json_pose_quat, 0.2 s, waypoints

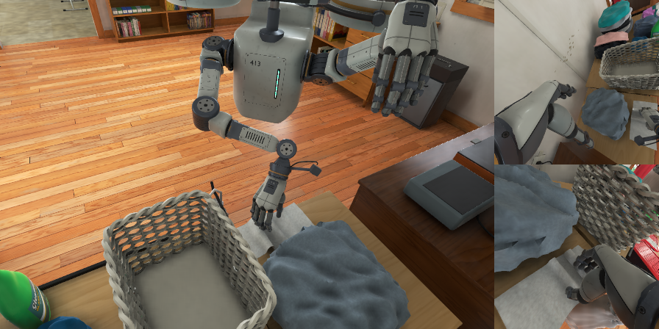R 448 141 728, 6 15 -99, 94 -33 1, 46, tips 15 17 124, 21 77 125, 4 78 125, -12 78 122, -27 80 109. L 473 283 1197, 0 0 -100, -100 0 0, 96, tips 15 12 123, 21 -106 124, 4 -106 125, -13 -107 122, -28 -104 102. Camera 980 178 1423, -72 -18 -67, -28 96 5
{"right": {"position": [0.448, 0.141, 0.728], "rotation": [0.043, -0.812, -0.578, -0.069], "gripper": 0.046, "thumb": [0.015, 0.017, 0.124], "index": [0.021, 0.077, 0.125], "middle": [0.004, 0.078, 0.125], "ring": [-0.012, 0.078, 0.122], "little": [-0.027, 0.080, 0.109]}, "left": {"position": [0.473, 0.283, 1.197], "rotation": [0.000, 0.707, -0.707, 0.000], "gripper": 0.096, "thumb": [0.015, 0.012, 0.123], "index": [0.021, -0.106, 0.124], "middle": [0.004, -0.106, 0.125], "ring": [-0.013, -0.107, 0.122], "little": [-0.028, -0.104, 0.102]}}

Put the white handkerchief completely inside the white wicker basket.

{"right": {"position": [0.447, 0.142, 0.722], "thumb": [0.015, 0.016, 0.124], "middle": [0.004, 0.078, 0.126]}, "left": {"position": [0.472, 0.283, 1.197]}}
